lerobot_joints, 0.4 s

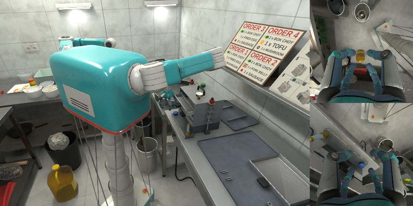R joints 86 44 -101 119 77 -67 46, 352 -148 159, 4 -5 -100, 65 76 -1, 55, tips 0 -34 123, 35 0 123, 0 34 123, -34 0 123. L joints 58 80 -54 126 -89 89 -17, 359 324 275, 0 0 -100, 24 -97 0, 40, tips 0 26 123, 26 0 123, 0 -27 123, -27 0 123. Torso joints 609. Base. Camera -446 -636 746, 69 51 -52, 58 -81 -2
{"right_j1.pos": 86.1, "right_j2.pos": 44.0, "right_j3.pos": -100.6, "right_j4.pos": 119.3, "right_j5.pos": 77.2, "right_j6.pos": -67.0, "right_j7.pos": 45.6, "right_grip.pos": 44, "right_thumb_x.pos": 0.0, "right_thumb_y.pos": -34.1, "right_thumb_z.pos": 123.2, "right_index_x.pos": 35.0, "right_index_y.pos": 0.0, "right_index_z.pos": 123.5, "right_middle_x.pos": 0.0, "right_middle_y.pos": 34.2, "right_middle_z.pos": 123.0, "right_ring_x.pos": -33.7, "right_ring_y.pos": 0.0, "right_ring_z.pos": 123.2, "left_j1.pos": 58.0, "left_j2.pos": 79.9, "left_j3.pos": -54.4, "left_j4.pos": 126.1, "left_j5.pos": -88.8, "left_j6.pos": 88.8, "left_j7.pos": -17.1, "left_grip.pos": 31, "left_thumb_x.pos": 0.0, "left_thumb_y.pos": 26.3, "left_thumb_z.pos": 122.9, "left_index_x.pos": 26.4, "left_index_y.pos": 0.0, "left_index_z.pos": 122.8, "left_middle_x.pos": 0.0, "left_middle_y.pos": -26.7, "left_middle_z.pos": 123.3, "left_ring_x.pos": -26.7, "left_ring_y.pos": 0.0, "left_ring_z.pos": 123.4, "t1.pos": 608.7, "forward.pos": 0.0, "left.pos": 0.0, "turn_left.pos": 0.0}

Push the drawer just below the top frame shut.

{"right_j1.pos": 86.4, "right_j2.pos": 47.7, "right_j3.pos": -101.7, "right_j4.pos": 115.5, "right_j5.pos": 79.6, "right_j6.pos": -64.8, "right_j7.pos": 37.7, "right_grip.pos": 44, "right_thumb_x.pos": 0.0, "right_thumb_y.pos": -35.1, "right_thumb_z.pos": 123.2, "right_index_x.pos": 34.8, "right_index_y.pos": 0.0, "right_index_z.pos": 123.5, "right_middle_x.pos": 0.0, "right_middle_y.pos": 34.4, "right_middle_z.pos": 122.9, "right_ring_x.pos": -35.2, "right_ring_y.pos": 0.0, "right_ring_z.pos": 122.6, "left_j1.pos": 58.1, "left_j2.pos": 79.8, "left_j3.pos": -54.4, "left_j4.pos": 126.0, "left_j5.pos": -88.7, "left_j6.pos": 89.0, "left_j7.pos": -17.1, "left_grip.pos": 31, "left_thumb_x.pos": 0.0, "left_thumb_y.pos": 26.7, "left_thumb_z.pos": 122.4, "left_index_x.pos": 27.5, "left_index_y.pos": 0.0, "left_index_z.pos": 122.7, "left_middle_x.pos": 0.0, "left_middle_y.pos": -26.6, "left_middle_z.pos": 123.3, "left_ring_x.pos": -26.6, "left_ring_y.pos": 0.0, "left_ring_z.pos": 123.4, "t1.pos": 607.6, "forward.pos": -0.2, "left.pos": 0.0, "turn_left.pos": 0.0}
